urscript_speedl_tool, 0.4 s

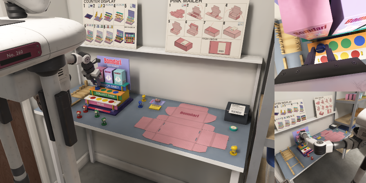R -292 589 1447, 19 91 38, 89 0 -45, 32. Base. Camera 737, -2 41 91, 100 4 0

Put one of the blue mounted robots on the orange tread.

speedl(in_tool([-0.005, -0.001, 0.014, 0.00, 0.00, 0.00]), a=5)
rq_move(146)
set_base([0.000, 0.000, 0.000])
